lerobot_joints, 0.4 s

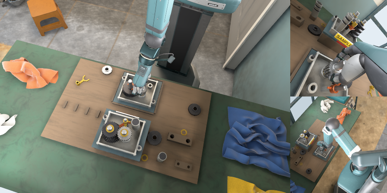R joints 8 48 127 -32 0, 518 -53 106, 0 0 -100, 99 -14 0, 35, tips 15 20 124, 24 70 125, 7 70 125. Torso joints 781. Base. Camera 864 81 858, -38 -13 -92, -38 93 3
{"j1.pos": 8.5, "j2.pos": 48.0, "j3.pos": 126.7, "j4.pos": -31.5, "j5.pos": -0.2, "grip.pos": 37, "thumb_x.pos": 14.7, "thumb_y.pos": 20.0, "thumb_z.pos": 124.3, "index_x.pos": 24.1, "index_y.pos": 70.4, "index_z.pos": 125.2, "middle_x.pos": 6.7, "middle_y.pos": 69.8, "middle_z.pos": 124.8, "t1.pos": 781.3, "forward.pos": 0.0, "left.pos": 0.0, "turn_left.pos": 0.0}

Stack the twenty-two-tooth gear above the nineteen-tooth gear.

{"j1.pos": 8.4, "j2.pos": 47.9, "j3.pos": 126.7, "j4.pos": -31.6, "j5.pos": -0.2, "grip.pos": 47, "thumb_x.pos": 15.0, "thumb_y.pos": 14.0, "thumb_z.pos": 124.3, "index_x.pos": 24.1, "index_y.pos": 76.6, "index_z.pos": 125.3, "middle_x.pos": 6.8, "middle_y.pos": 76.5, "middle_z.pos": 125.0, "t1.pos": 781.3, "forward.pos": 0.0, "left.pos": 0.0, "turn_left.pos": 0.0}
